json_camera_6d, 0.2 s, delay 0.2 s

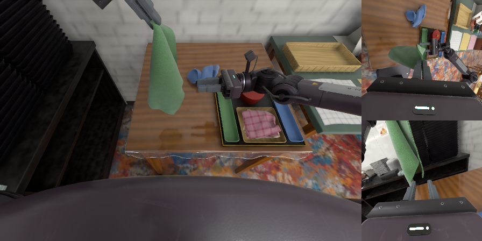R 70 -121 493, -100 4 8, 2 -73 68, 31. L -57 -211 300, 53 31 79, 85 -23 -48, 3. Base. Head 0 60. Camera 1250, 0 -50 -87
{"right": {"position": [0.070, -0.121, 0.493], "rotation": [-0.090, -0.681, -0.726, 0.023, -0.731, 0.683], "gripper": 0.031}, "left": {"position": [-0.057, -0.211, 0.300], "rotation": [-0.032, -0.924, 0.382, 0.849, -0.226, -0.477], "gripper": 0.003}, "base": [0.000, 0.000, 0.000], "head": [0.000, 1.046]}

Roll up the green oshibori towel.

{"right": {"position": [0.060, -0.121, 0.495], "rotation": [-0.069, -0.506, -0.860, 0.001, -0.862, 0.508], "gripper": 0.031}, "left": {"position": [-0.057, -0.211, 0.300], "rotation": [-0.030, -0.924, 0.381, 0.849, -0.225, -0.478], "gripper": 0.004}, "base": [0.000, 0.000, 0.000], "head": [0.000, 1.046]}
